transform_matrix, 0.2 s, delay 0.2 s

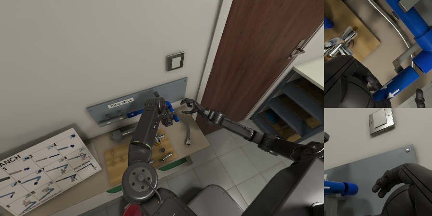R 606 -114 145, 58 78 -23, 62 -25 74, 36, tips 12 15 104, 20 64 105, 6 63 105, -9 34 55, -18 33 50. L 573 -21 178, -19 -84 -50, -13 -48 87, 7, tips 14 -26 104, 13 -54 105, 6 -38 53, -8 -36 47, -18 -35 43. Base. Camera 271 270 826, 48 -34 -81, -60 -80 -2
right matrix: -0.519 0.624 0.585 0.606 0.577 -0.249 0.778 -0.114 0.631 0.741 -0.230 0.145; gripper: 0.036; thumb: 0.012 0.015 0.104; index: 0.020 0.064 0.105; middle: 0.006 0.063 0.105; ring: -0.009 0.034 0.055; little: -0.018 0.033 0.050
left matrix: 0.973 -0.130 -0.191 0.573 -0.231 -0.484 -0.844 -0.021 0.017 0.865 -0.501 0.178; gripper: 0.007; thumb: 0.014 -0.026 0.104; index: 0.013 -0.054 0.105; middle: 0.006 -0.038 0.053; ring: -0.008 -0.036 0.047; little: -0.018 -0.035 0.043
base: 0.000 0.000 0.000

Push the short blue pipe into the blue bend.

right matrix: -0.519 0.624 0.585 0.606 0.578 -0.248 0.778 -0.114 0.630 0.741 -0.231 0.145; thumb: 0.012 0.014 0.104; index: 0.020 0.063 0.105
left matrix: 0.977 -0.129 -0.168 0.582 -0.210 -0.482 -0.851 -0.023 0.029 0.867 -0.498 0.177; gripper: 0.000; thumb: 0.015 -0.042 0.098; index: 0.016 -0.038 0.099; ring: -0.008 -0.035 0.048
